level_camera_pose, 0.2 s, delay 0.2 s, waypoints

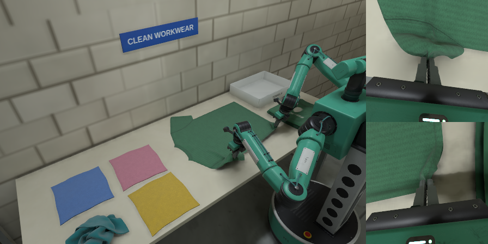R 582 975 1298, -15 97 19, 82 2 57, 4. L 243 939 974, -8 99 12, 83 0 56, 4. Base. Camera 1025, -3 58 81, 100 5 0
R645744574485597519582502557004 L561735494492599512583500556004 B500500500

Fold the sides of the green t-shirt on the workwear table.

R642739579491599509582502557003 L555725503493599511583500556003
